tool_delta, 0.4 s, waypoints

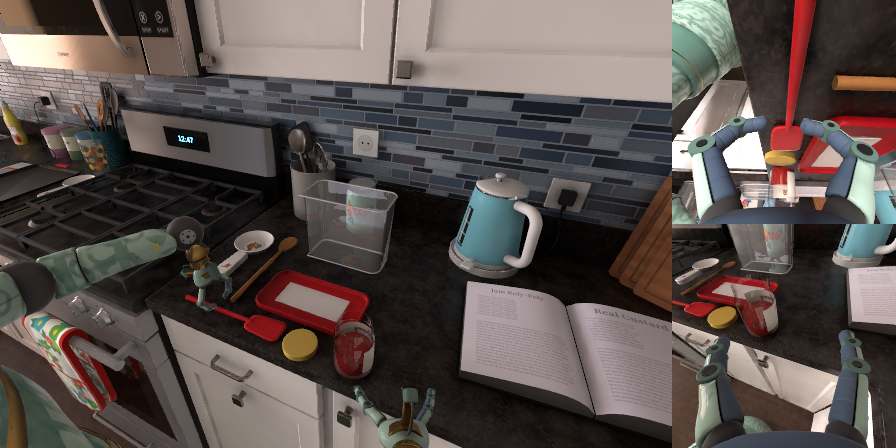R 80 430 276, 4 35 94, 100 0 -4, 83, tips 0 -50 96, 0 49 97. L -247 513 534, 28 95 -13, 43 0 90, 23, tips 0 17 84, 0 -17 85. Camera 1465, 0 51 86, 100 0 0

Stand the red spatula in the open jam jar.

R500500500t500500500i500500500 L491509539500500499499t500501499i500500500
